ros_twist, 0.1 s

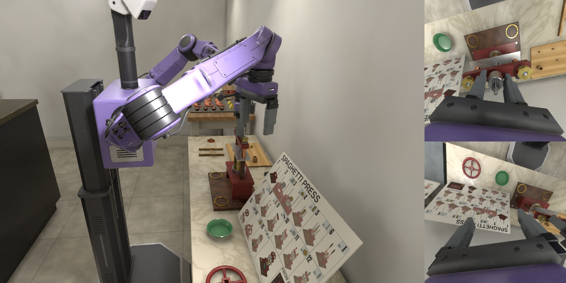R 438 -312 411, 0 0 -100, -41 91 0, 94. L 464 -43 281, 0 0 -100, 42 91 0, 38. Base. Camera 229 -991 673, 12 90 -41, 99 -12 1

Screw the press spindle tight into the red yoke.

right_twist: {linear: {x: 0.000, y: 0.000, z: 0.000}, angular: {x: 0.00, y: 0.00, z: 0.00}}
right_gripper: {position: 0.094}
left_twist: {linear: {x: -0.001, y: -0.001, z: -0.003}, angular: {x: -0.02, y: 0.01, z: 2.02}}
left_gripper: {position: 0.038}
cmd_vel: {linear: {x: 0.000, y: 0.000}, angular: {z: 0.00}}
